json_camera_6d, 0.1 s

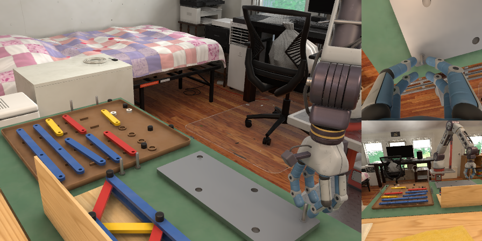R 267 168 732, 0 91 42, -39 -39 84, 17, tips 18 -16 146, 18 17 146, -18 17 146, -18 -16 146. Base. Camera 508, 1 -91 -42
{"arm": {"position": [0.267, 0.168, 0.732], "rotation": [-0.921, 0.159, -0.355, -0.389, -0.388, 0.836], "gripper": 0.017, "thumb": [0.018, -0.016, 0.146], "index": [0.018, 0.017, 0.146], "middle": [-0.018, 0.017, 0.146], "ring": [-0.018, -0.016, 0.146]}, "base": [0.000, 0.000, 0.000]}

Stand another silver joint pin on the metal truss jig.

{"arm": {"position": [0.267, 0.163, 0.731], "rotation": [-0.921, 0.159, -0.355, -0.389, -0.388, 0.836], "gripper": 0.017, "thumb": [0.018, -0.016, 0.146], "index": [0.018, 0.017, 0.146], "middle": [-0.018, 0.016, 0.146], "ring": [-0.018, -0.016, 0.146]}, "base": [0.000, 0.000, 0.000]}
